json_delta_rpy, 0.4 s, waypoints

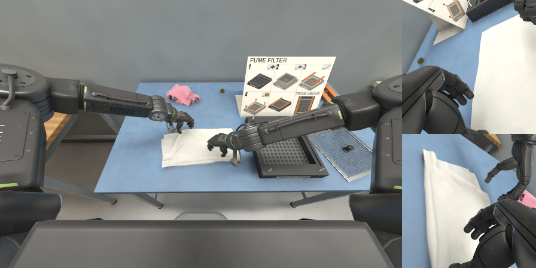R 391 -68 68, 0 -1 -100, 58 82 -1, 44, tips 13 11 105, 18 68 106, 3 67 105, -11 68 102, -24 70 92. L 511 73 66, -3 2 -100, -60 80 4, 44, tips 13 -11 104, 18 -68 105, 3 -68 105, -11 -68 102, -23 -70 92. Base. Head 0 55. Camera 126 -1 579, 57 0 -82, 0 -100 0

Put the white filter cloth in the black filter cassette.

{"right": {"position": {"x": 0.6, "y": 58.1, "z": -22.8}, "rotation": {"roll": 0.4, "pitch": -0.2, "yaw": 37.5}, "thumb": {"thumb_x": 0.1, "thumb_y": -0.6, "thumb_z": 0.1}, "middle": {"middle_x": 0.0, "middle_y": 0.2, "middle_z": 0.0}, "ring": {"ring_x": 0.2, "ring_y": 0.2, "ring_z": -0.4}, "little": {"little_x": 0.1, "little_y": 0.0, "little_z": 0.0}}, "left": {"position": {"x": 9.7, "y": -56.0, "z": -21.0}, "rotation": {"roll": -1.5, "pitch": -1.5, "yaw": -29.4}, "thumb": {"thumb_x": 0.1, "thumb_y": 0.1, "thumb_z": 0.0}, "index": {"index_x": 0.0, "index_y": 0.1, "index_z": 0.4}, "middle": {"middle_x": 0.0, "middle_y": -0.1, "middle_z": 0.0}, "ring": {"ring_x": -0.7, "ring_y": 0.4, "ring_z": 0.8}, "little": {"little_x": 0.0, "little_y": -0.1, "little_z": 0.0}}}
